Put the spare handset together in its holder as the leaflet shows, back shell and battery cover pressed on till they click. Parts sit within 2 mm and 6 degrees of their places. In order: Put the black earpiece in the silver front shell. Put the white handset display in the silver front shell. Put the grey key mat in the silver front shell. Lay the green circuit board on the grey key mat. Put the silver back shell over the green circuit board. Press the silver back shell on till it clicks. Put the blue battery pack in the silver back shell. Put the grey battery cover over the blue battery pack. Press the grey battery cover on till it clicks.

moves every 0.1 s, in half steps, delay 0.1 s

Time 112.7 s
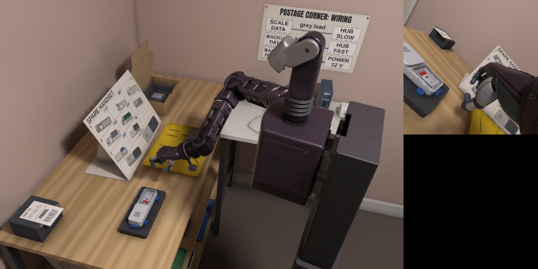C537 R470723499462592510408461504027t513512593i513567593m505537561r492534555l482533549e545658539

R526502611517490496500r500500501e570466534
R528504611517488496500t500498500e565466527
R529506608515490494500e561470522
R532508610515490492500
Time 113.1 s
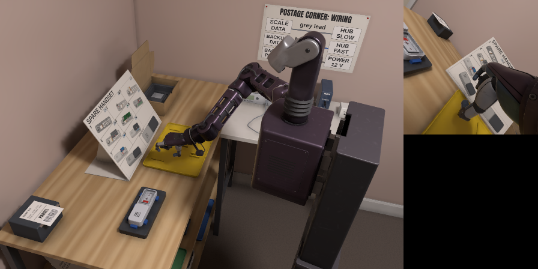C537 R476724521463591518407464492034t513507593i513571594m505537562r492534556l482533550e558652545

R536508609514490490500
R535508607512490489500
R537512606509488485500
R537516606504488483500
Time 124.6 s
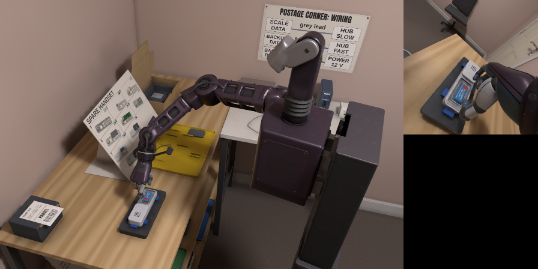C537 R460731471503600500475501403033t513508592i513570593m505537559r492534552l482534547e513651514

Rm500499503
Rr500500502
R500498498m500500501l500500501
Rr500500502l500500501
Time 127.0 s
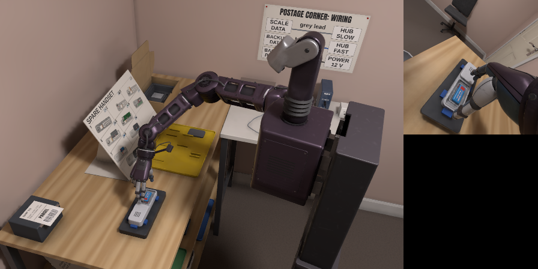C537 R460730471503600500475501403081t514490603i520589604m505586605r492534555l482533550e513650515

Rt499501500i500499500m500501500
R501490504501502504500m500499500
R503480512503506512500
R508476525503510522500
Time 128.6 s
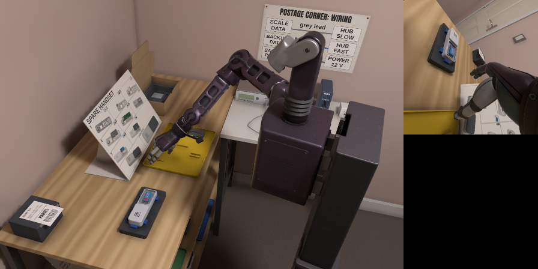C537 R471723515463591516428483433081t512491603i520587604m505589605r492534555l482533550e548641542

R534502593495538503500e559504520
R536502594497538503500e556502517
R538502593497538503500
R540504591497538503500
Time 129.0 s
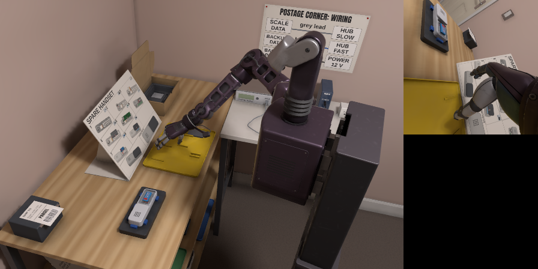C537 R477724532465591522415479451081t512491603i520587604m505589605r492534555l482533550e559642546

R542506591495538503500
R542506591495538503500
R543508588494536501500
R542508586492536500500
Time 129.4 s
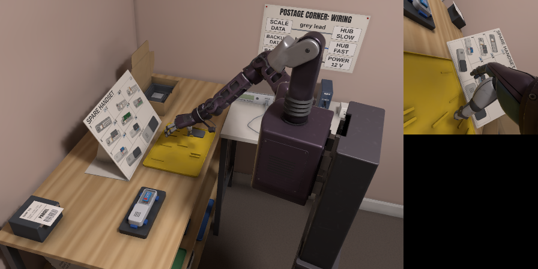C537 R485725550469592526406476475081t512491603i520587604m505589605r492534555l482533550e570644547

R544512584489536497500
R541512580484536496500
R539516573481532490500
R533516564478530487500
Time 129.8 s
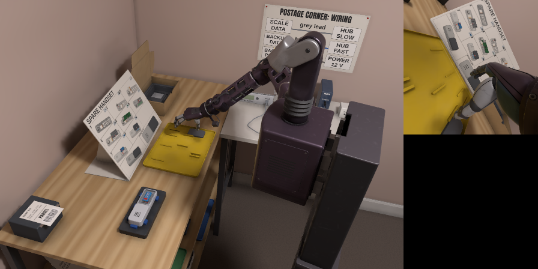C537 R494728566477594524403477500081t512491603i520587604m505589605r492534555l482533550e574646548

R529518559477526483500
R523520550475522482500
R521522542475520482500
R517520533479516483500
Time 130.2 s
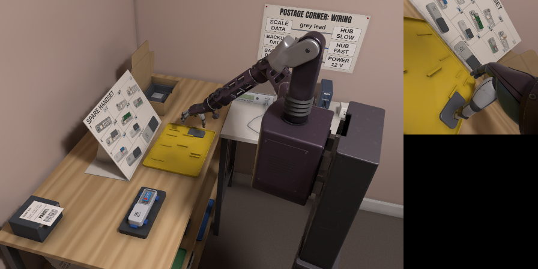C537 R500732578493599508403491520081t512491603i520587604m505589605r492534555l482533550e569646547

R512518522484512486500e474516496
R507518513e485524498
R505518505497504495500
R502512501
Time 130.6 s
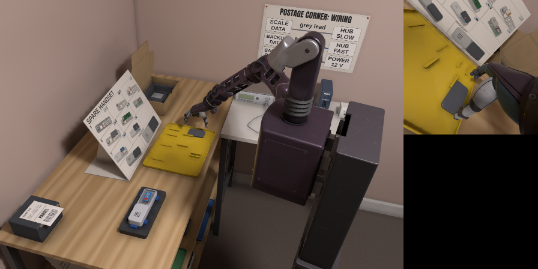C537 R502736581500600501404500526081t512491603i520587604m505589605r492534555l482533550e565649547

hold
R500498498500500500500
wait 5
R499498496
hold
R500496498
R500496498
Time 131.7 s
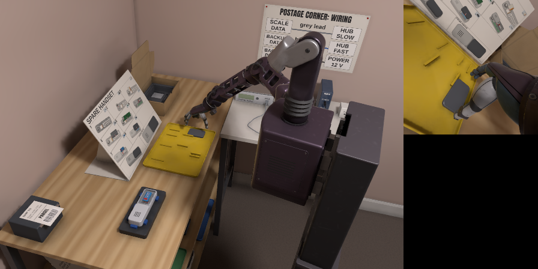C537 R502737581501600500404500527081t512491603i520587604m505589605r492534555l482533550e565649546

hold
hold
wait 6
R501522498
R501542498499498502500
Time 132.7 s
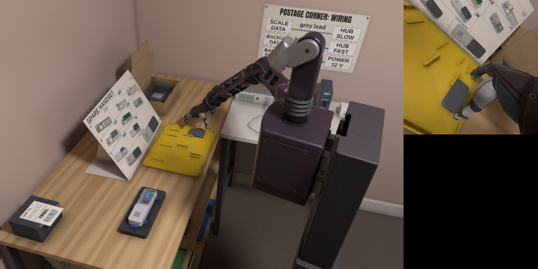C537 R502739581500600500404500526081t512491603i520587604m505589605r492534555l482533550e564650546

R503548497
R501538498500500500500
R501524498
R501516496
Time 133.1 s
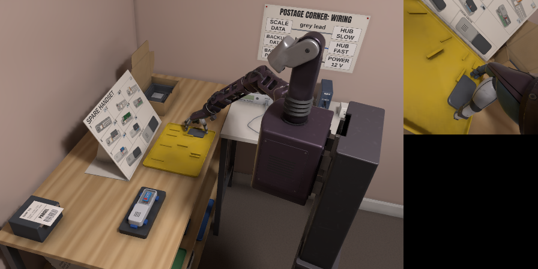C537 R502746581500600500403500526081t512491603i520587604m505589605r492534555l482533550e563658545

hold
hold
R501500498
Rt500508501i500494501m500494500
Rt500510501i500492501
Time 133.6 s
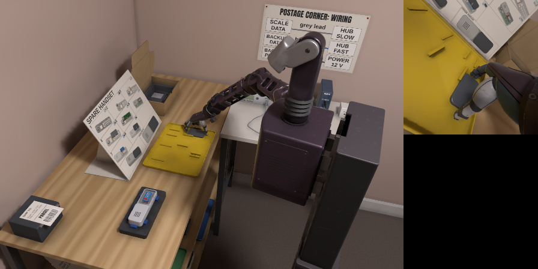C537 R503747581500600500403500526081t512491603i520587604m505589605r492534555l482533550e563659544

Rt500509501
Rt500503501i500499501m500494501
Ri500499501m500493501
hold
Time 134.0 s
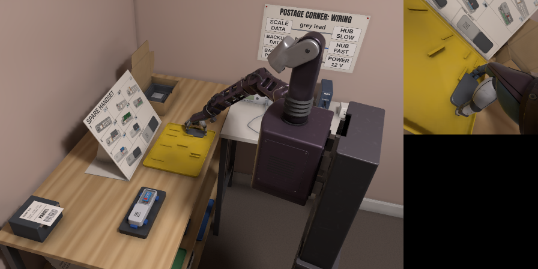C537 R503747581500600500403500526076t512496604i520584605m505585605r492534555l482533550e563659544

Rt500506501i500497501m500498501r500500499
Ri500497500m500499500r500500498l500500499
Rl500500498
Rm500498500
R500500498
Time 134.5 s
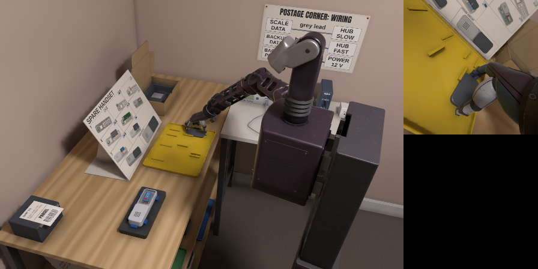C537 R503747581500600500403500526075t512497604i520584605m505585605r492534554l482533548e563659544

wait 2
R500496498r499501499
R500494498
R500488498
R500482498
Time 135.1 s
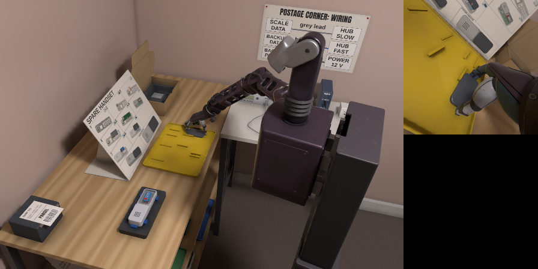C537 R503746581500600500403500526074t512497604i520584605m505584605r491535553l482533548e563658545

R501480498
R501480496
R499484496
R499490494500498500500
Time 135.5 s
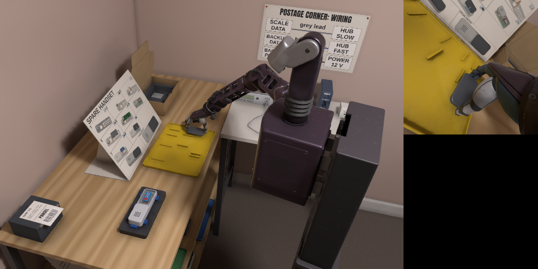C537 R503743581500600500403500526074t512497604i520584605m505584605r491535553l482533548e564655546

R498494492500496500500
R498498490500494500500
R497498486500494500500
R496498483500492500500
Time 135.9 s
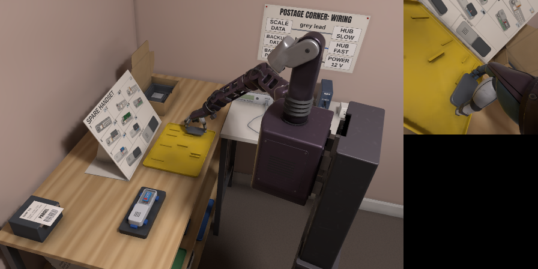C537 R502743580500600500403500523074t512497604i520584605m505584605r491535553l482533548e564655546

R493498479500490500500
R492498477500488500500
R491498473500486500500
R491498471500484502500
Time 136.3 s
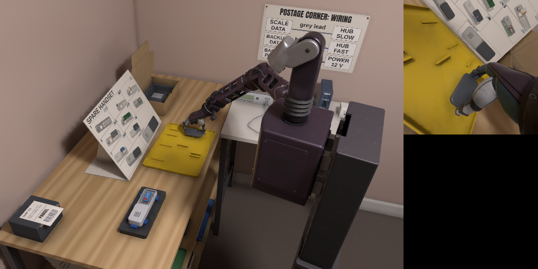C537 R500743575500600500401500514074t512497604i520584605m505584605r491535553l482533548e564654546

R488498468500484500500
R488498468500482500500
R487496464500480500500
R489498464500480500500
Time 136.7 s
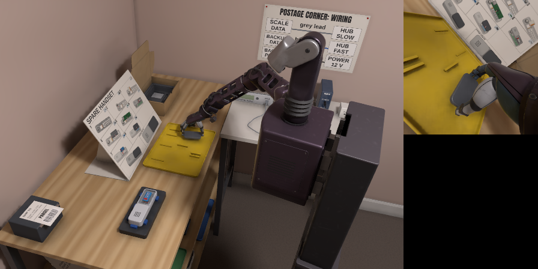C537 R498743569500600500400500502074t512497604i520584605m505584605r491535553l482533548e564655546

R486498462500480500500t501505500
R484498461500478500500
R485498458500476500500
R485498458500476500500
